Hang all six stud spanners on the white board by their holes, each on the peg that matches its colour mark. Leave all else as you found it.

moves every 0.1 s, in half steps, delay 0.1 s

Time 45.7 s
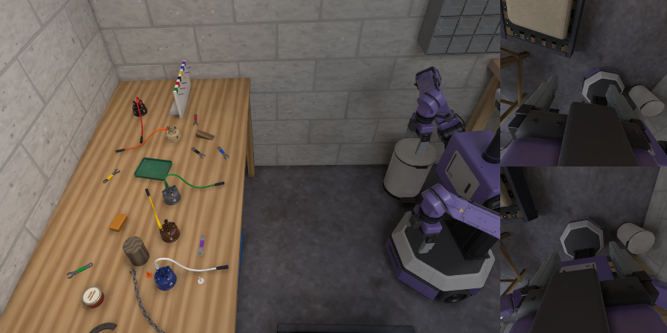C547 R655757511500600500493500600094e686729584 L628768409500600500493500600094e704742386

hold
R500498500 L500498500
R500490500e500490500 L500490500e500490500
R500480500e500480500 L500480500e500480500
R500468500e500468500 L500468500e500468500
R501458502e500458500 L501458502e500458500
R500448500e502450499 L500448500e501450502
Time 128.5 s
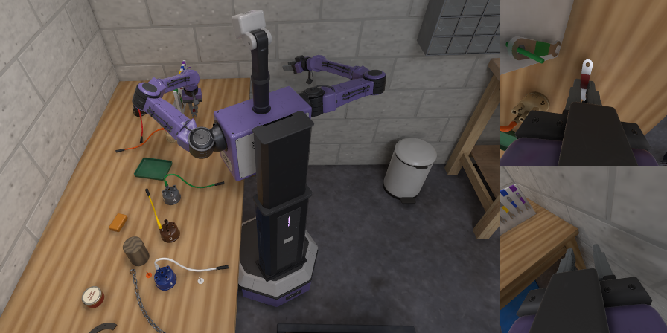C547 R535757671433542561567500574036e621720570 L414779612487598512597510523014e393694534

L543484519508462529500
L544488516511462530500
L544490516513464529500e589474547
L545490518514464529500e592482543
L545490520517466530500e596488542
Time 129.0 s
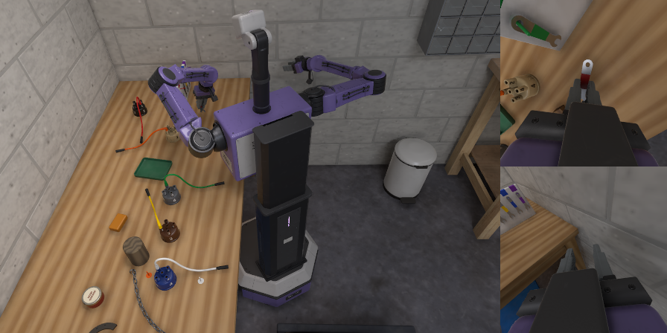C547 R536757671433542561567500574036e621720570 L423776616463592511582528550014e412686545

L546488522517466530500e601494539
L544488522517466530500e603502537
L540486529520468531500e602514535
L534486533521468530500e589526532
L517484541523470529500e566544533
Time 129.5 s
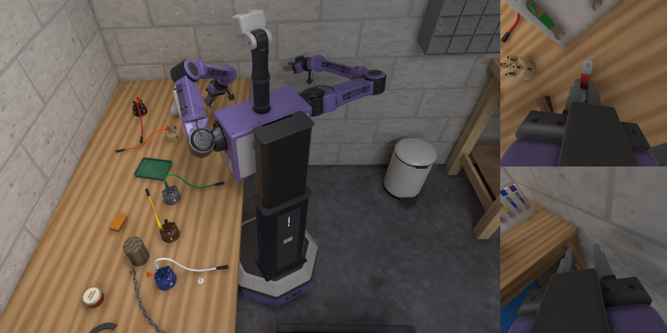C547 R536757671433542561567500574036e621720570 L432773621441580509560536572014e433688553

L499482544525470528500e543554530
L478482544526472530500e522562527
L463484542527474532500e515564524
L454488535529476531500e509560522
L448490531529476531500e507558517
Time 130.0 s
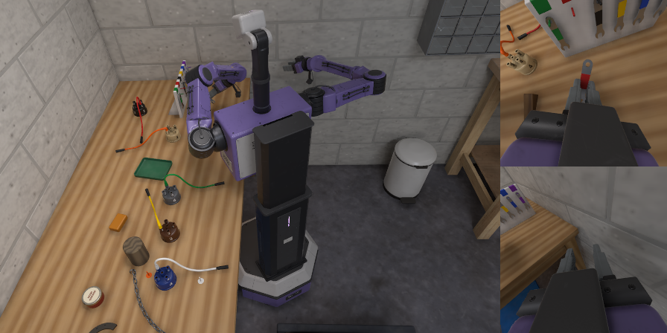C547 R536757671433542561567500574036e621720570 L430770630423563507534531589014e439700559

L446492525530478531500e505552513
L442494518531478532500e509550511
L440498512531480532500
L442498507531482532500
L450500504533484532500e504542505
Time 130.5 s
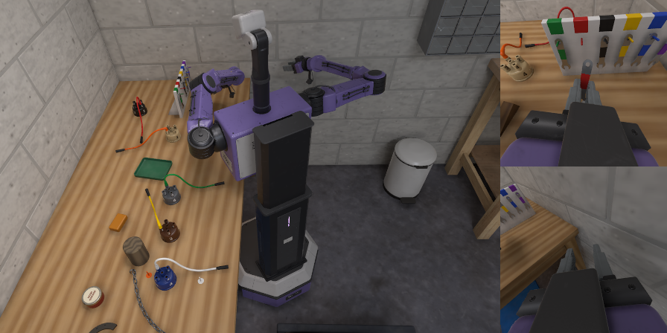C547 R536757671433542561567500574036e621720570 L418769635410543505513516598014e441711561

L459498500532486530500e498544505
L474500500522492521500e497534503
L487500499512496512500
hold
hold
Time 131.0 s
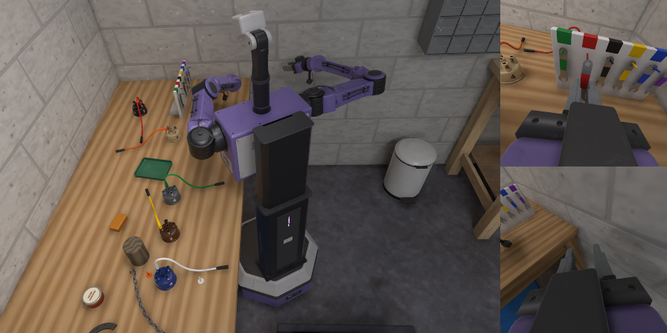C547 R536758671433542561567500574036e621720570 L411769635404526504504500600014e441717562

hold
L500500500
L496500500
L487500501500498500500
L480500500
L476502499
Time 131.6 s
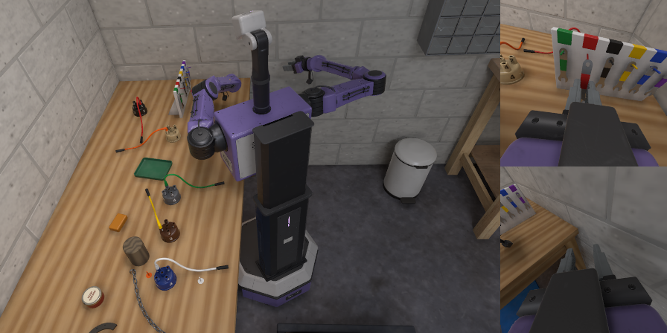C547 R536757671433542561567500574036e621720570 L410769635403526503503500600014e440717562

L478502500
L480502500
L480502500
L477504501
L474504500
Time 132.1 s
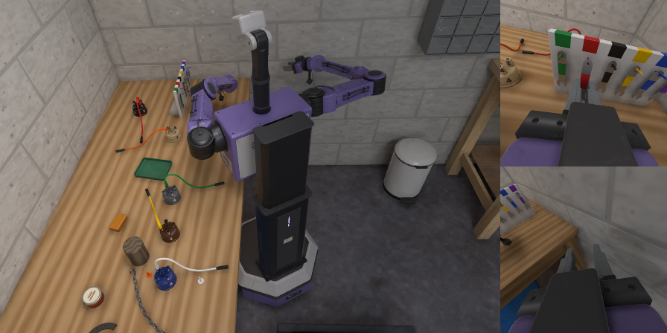C547 R536757671433542561567500574036e621720570 L406769635403526503503500600014e439717562

L474506500
L478504500
L485504500
L494504501500500500522
hold
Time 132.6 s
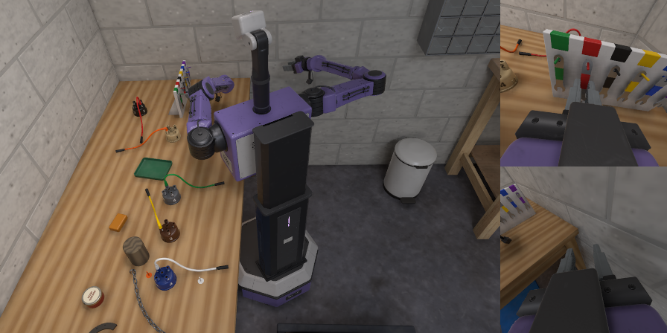C547 R536757671433542561567500574036e621720570 L401770635403526503503500600014e436717561

hold
hold
hold
hold
hold
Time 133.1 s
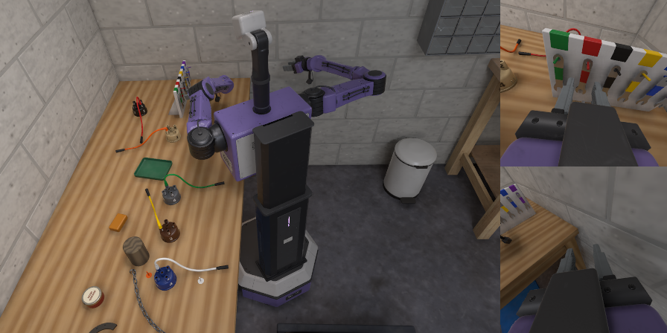C547 R536757671433542561567500574036e621720570 L401770635403526503503500600036e437718561

L502500499
L513500499
L528498499
L553496497
L572488496499500498540
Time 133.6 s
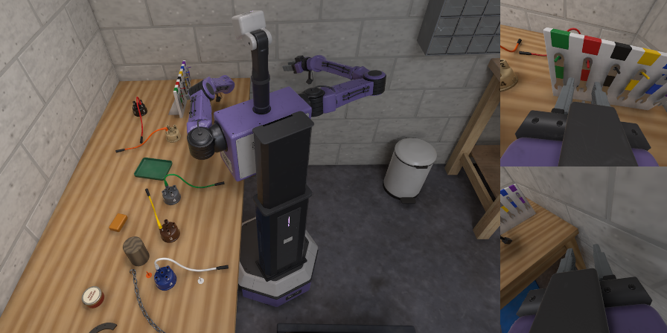C547 R536757671433542561567500574036e621720570 L403770635403526503503500600036e438718562

L576472485498500486540e514460498
L565452474499500472540e487418490
L531428461499500461518e449380476
L499414451499498457500e424368459
L475404446498498455500
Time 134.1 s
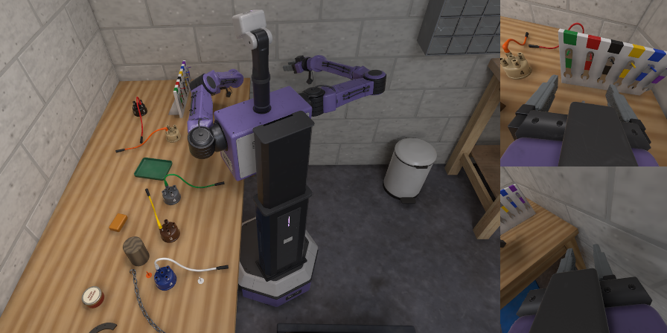C547 R536758671433542561567500574036e621720570 L416762631408540503504500600093e435701558

L468404444498498453500e416378429
L471414452498500453500e422402429
L477432460499498457500
L485458474497498468500
L492480486499498483500
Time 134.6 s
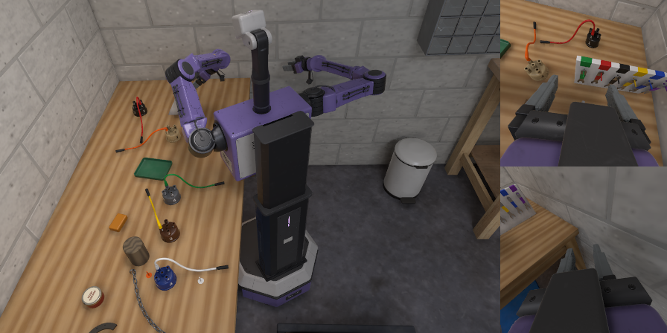C547 R536757671433542561567500574036e621720570 L411744621426567503504500600093e419681545

hold
L500498500
hold
hold
hold
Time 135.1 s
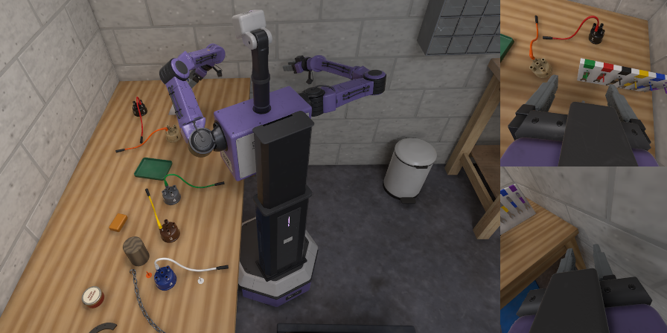C547 R536757671433542561567500574036e621720570 L410743620429571502503500600093e418681544

hold
hold
hold
hold
hold
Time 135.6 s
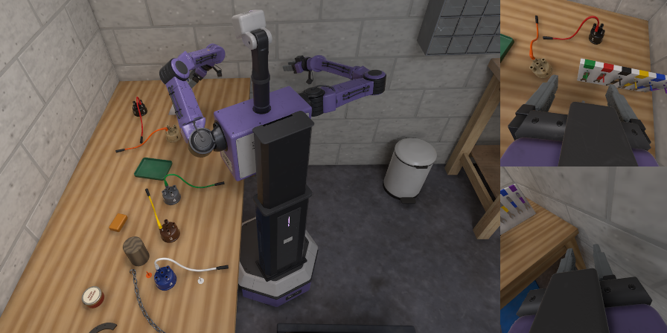C547 R536757671433542561567500574036e621720570 L410743620429571502503500600093e418681544

hold
hold
hold
hold
hold
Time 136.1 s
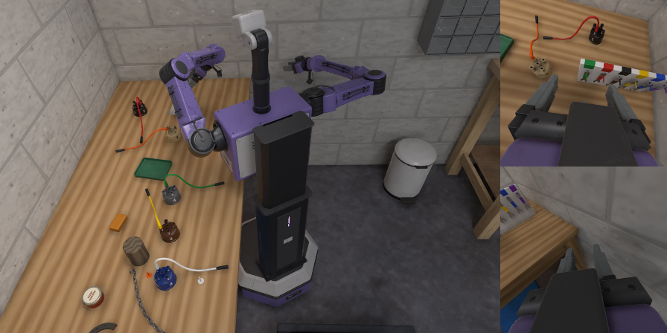C547 R536757671433542561567500574036e621720570 L410743620429571502503500600093e418681544

done
